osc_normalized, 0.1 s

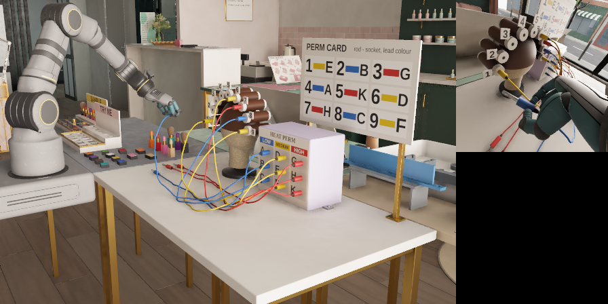R 534 153 195, 45 15 -88, 33 -95 0, 4, tips 16 27 90, 15 49 92, 6 38 54. Base. Camera -204 -1298 486, 53 81 -25, 83 -55 0

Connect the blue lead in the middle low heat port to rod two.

[0.071, -0.051, -0.002, 0.003, 0.004, -0.112, 1.00, 0.000, 0.000, 0.000, 0.005, -0.006, -0.003, 0.000, 0.000, 0.000, 0.000, 0.000, 0.000]
